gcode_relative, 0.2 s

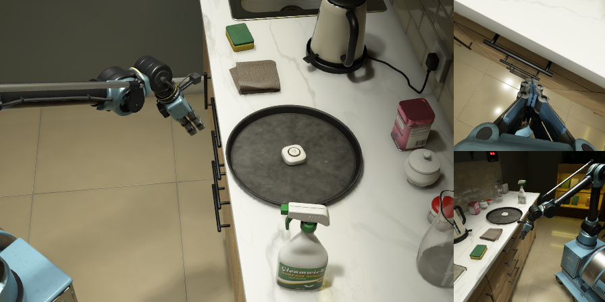R 407 675 851, 22 36 -91, 86 -51 0, 0. Camera 1281 -304 2198, -41 53 -74, 78 62 1

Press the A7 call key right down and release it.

G91 G1 X13.4 Y-10.1 Z46.8 A-0.3 B0.3 C-0.4 S0.5
